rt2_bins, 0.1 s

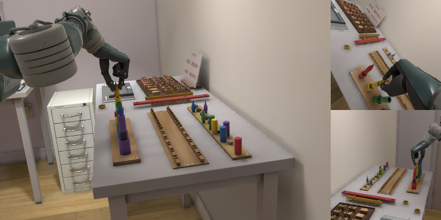R 412 16 952, 1 -1 -100, 83 55 0, 1, tips 15 36 124, 16 57 125, 6 45 63, -10 42 56, -22 42 51. Base. Camera 526 -985 1177, 3 95 -30, 100 -5 -7

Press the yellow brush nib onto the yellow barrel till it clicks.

0 128 128 126 128 128 128 255 128 128 128 128 128 128 128 128 128 128 128 128 128 128 128 128 128 128
